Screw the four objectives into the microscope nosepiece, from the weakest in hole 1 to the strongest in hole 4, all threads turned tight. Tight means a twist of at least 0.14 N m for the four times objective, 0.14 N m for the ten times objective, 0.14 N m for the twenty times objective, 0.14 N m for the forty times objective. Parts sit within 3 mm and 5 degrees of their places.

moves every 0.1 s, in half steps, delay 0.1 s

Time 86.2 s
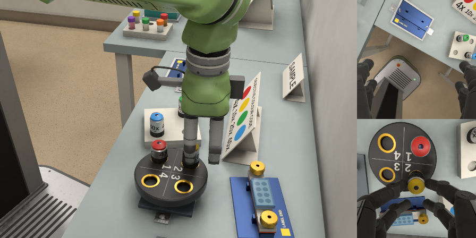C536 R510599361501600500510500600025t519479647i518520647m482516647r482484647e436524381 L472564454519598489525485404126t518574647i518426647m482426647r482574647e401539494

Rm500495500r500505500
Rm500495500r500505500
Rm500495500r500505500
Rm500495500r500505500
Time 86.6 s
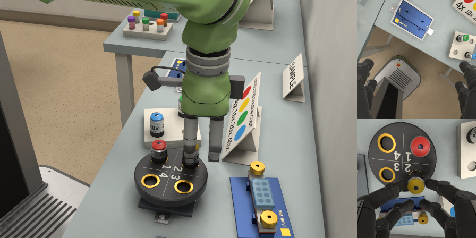C536 R510599361501600500510500600026t519479647i518521647m482510647r482490647e436524381 L472564454519598489525485404126t518574647i518426647m482426647r482574647e401539494

Rm500495500r500506500
Rt500501499i500498499m500498499r500502499
Rt500515495i500480492m500482490r500518490
Rt500527488i500463481m500466477r500534476
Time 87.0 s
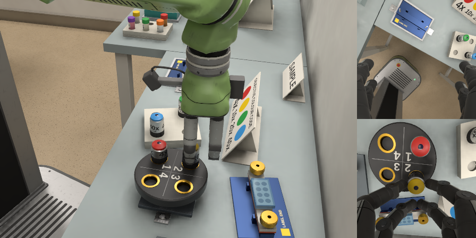C536 R510599361501600500510500600023t519481646i518519646m482506646r482494646e436524381 L472564454519598489525485404126t518574647i518426647m482426647r482574647e401539494

Rt500533482i500455471m500458466r500542466
R497498497500512500500r500540467
R498498494499534501500i500456472m500460468r500540467
R495498491499558501500
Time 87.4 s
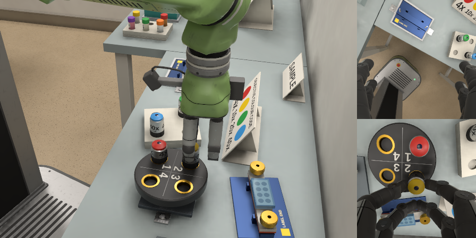C536 R510599360500600500521500598020t519482645i518518645m482505645r482496645e436523380 L472564454519598489525485404126t518574647i518426647m482426647r482574647e401539494

R494498490500578500500
R491498490501586499500
R488498489500590500500
R486498491500590500500
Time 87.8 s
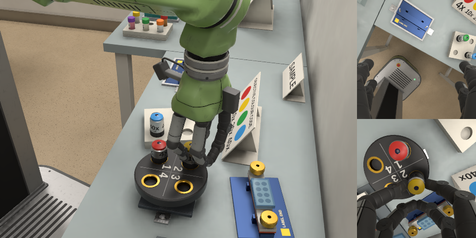C536 R508599358500600500574500567020t519482645i518518645m482505645r482496645e435524379 L472564454519598489525485404126t518574647i518426647m482426647r482574647e401539494

R486498493500590500500
R485498495500590500500
R485498498499590499500
R486498499499584499500
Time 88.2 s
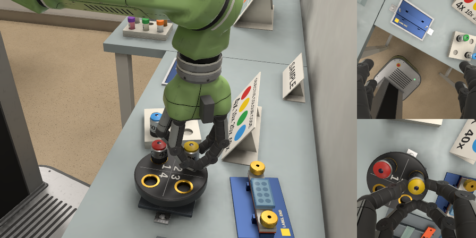C536 R505599357500600500600500506020t518482645i518518645m482505645r482496645e432528379 L472564454519598489525485404126t518574647i518426647m482426647r482574647e401539494

R487498501500574500500
R489498499500564500500
R490498501500552500500
R493498501500536500500
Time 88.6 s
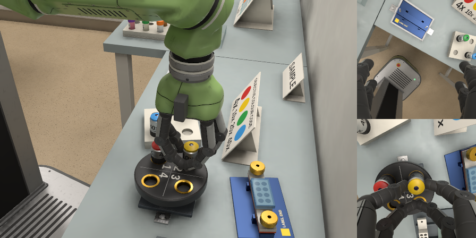C536 R503599357500600500592500460020t517482645i518518645m482505645r482496645e430531380 L472564454519598489525485404126t518574647i518426647m482426647r482574647e401539494

R496498501500518500500
hold
hold
Rt501525488i499465481m500468478r500533477
Rt501509497i500487496m500488494r500512494
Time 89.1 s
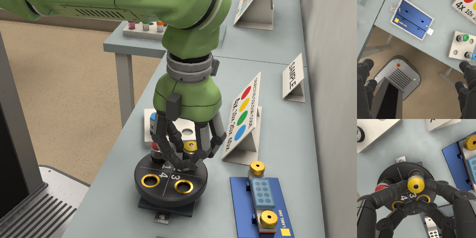C536 R503599357500600499589500454020t517482645i518518645m482505645r482495645e429531380 L472564454519598489525485404126t518574647i518426647m482426647r482574647e401539494

R500496503t500499500i500500501m500500501r500499500
Rt500499500i500501500m500501500
Rt500499499i500501499m500501499r500499499
Rt500499499i500502499m500502499r500499499
Rt501495500i500505500m500507500r500494500
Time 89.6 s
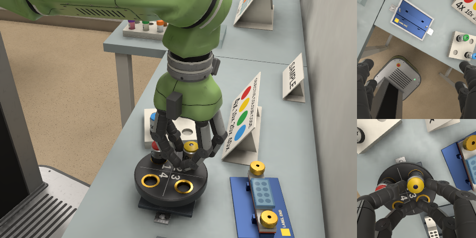C536 R503599357500600500588500453025t517479646i518520646m482507645r482493645e430531380 L472564454519598489525485404126t518574647i518426647m482426647r482574647e401539494

Rt501492501i500508501m500514501r500486501
Rt501494501i500505501m500515501r500485501
Rt501498501i500502501r500489501
Rt501502500i500498500
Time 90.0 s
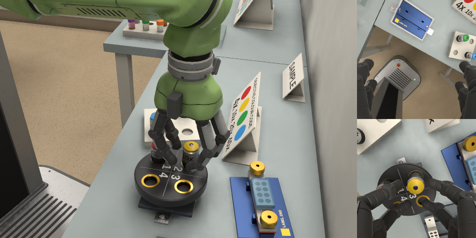C536 R503599357500600500588500453039t518472646i518526647m482521646r482480646e430531380 L472564454519598489525485404126t518574647i518426647m482426647r482574647e401539494

R496496501t500504500r500497500
R497490503t500503500
R498478510500498500500r500499500
R497466521500490500500
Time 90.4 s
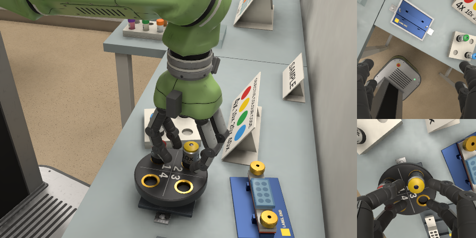C536 R503598358500600500589500453033t518475647i518525647m482524646r482476646e429531380 L472564454519598489525485404126t518574647i518426647m482426647r482574647e401539494

R499468535500456500500
R499480547500418500500
R498490552500400500500
R498496552501398501500
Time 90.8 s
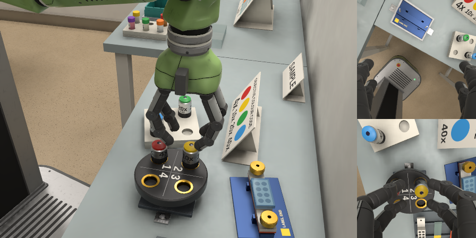C536 R503592366500600500600499494033t518476647i518525646m482524646r482476646e428533385 L472564454519598489525485404126t518574647i518426647m482426647r482574647e401539494

R498498552501398501500
R498498552500396500500
R498500552500396500500
R500500551500398500500
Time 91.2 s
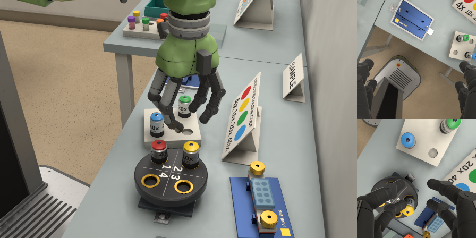C536 R503592377500600500575500566033t518476647i518525646m482524646r482476646e427533390 L472564454519598489525485404126t518574647i518426647m482426647r482574647e401539494

R498502552500398500500
R498502552500398500500
R498504552500398500500
R500506551500398500500
